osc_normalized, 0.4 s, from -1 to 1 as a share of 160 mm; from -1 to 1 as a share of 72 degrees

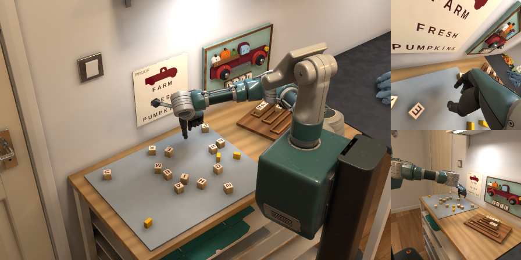R 606 -243 88, 0 -1 -100, 36 -93 1, 22, tips 15 21 124, 15 73 126, 7 43 74, -10 40 66, -21 39 60. Base. Camera -325 937 1220, 48 -64 -60, -80 -61 0

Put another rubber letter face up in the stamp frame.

[0.158, 0.416, -0.053, 0.000, 0.000, -0.154, 0.54, 0.000, 0.000, 0.000, 0.000, 0.000, 0.000, 0.000, 0.000, 0.000, 0.000, 0.000, 0.000, 0.000, 0.000, 0.000, 0.000, 0.000, 0.000]
